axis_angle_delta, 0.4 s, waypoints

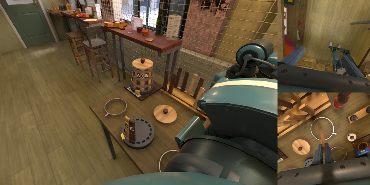R 115 -490 1080, 1 -1 -100, -96 29 -1, 7. L 372 411 1297, 0 0 -100, 0 -100 0, 110. Base. Head -43 41. Camera 91 -58 1424, 55 -51 -66, -68 -73 0

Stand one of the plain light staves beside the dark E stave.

right position: 4.0 3.8 -0.1; rotation: 0.00 0.00 1.00 36.5; gripper: 0.0
left position: 0.0 0.0 0.0
base: 0.0 0.0 0.0
head: 0.1 0.0
